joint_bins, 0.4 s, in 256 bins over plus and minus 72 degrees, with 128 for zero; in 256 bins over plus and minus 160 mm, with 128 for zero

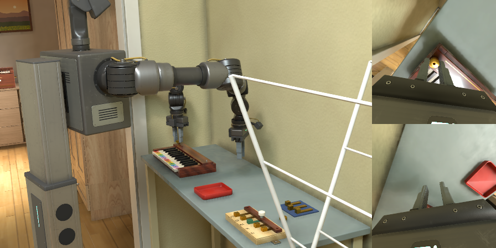R joints 89 17 -111 66 -70 7 18, 616 -205 107, 0 0 -100, -84 -54 0, 30. L joints 84 17 -115 43 -67 15 134, 658 303 71, 0 0 -100, 23 -97 0, 24. Torso joints 763. Base. Camera -664 -1612 677, 57 79 -22, 80 -59 -5

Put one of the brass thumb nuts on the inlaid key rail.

128 128 128 128 128 128 128 69 133 127 109 135 141 139 54 0 128 128 128 128
